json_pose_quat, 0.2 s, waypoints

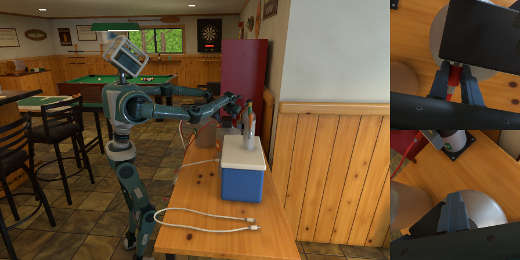R 726 -166 1095, 47 37 -80, 46 -88 -13, 0. L 641 -119 1064, 34 -24 -91, -56 -83 1, 18. Base. Camera -210 -1473 1605, 41 84 -36, 90 -44 -1
{"right": {"position": [0.726, -0.166, 1.095], "rotation": [0.135, -0.925, -0.208, -0.287], "gripper": 0.000}, "left": {"position": [0.641, -0.119, 1.064], "rotation": [0.066, 0.934, -0.288, 0.203], "gripper": 0.018}, "base": [0.000, 0.000, 0.000]}

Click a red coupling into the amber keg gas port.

{"right": {"position": [0.726, -0.166, 1.094], "rotation": [0.147, -0.927, -0.215, -0.271]}, "left": {"position": [0.636, -0.116, 1.066], "rotation": [0.069, 0.931, -0.287, 0.216], "gripper": 0.000}, "base": [0.000, 0.000, -0.001]}
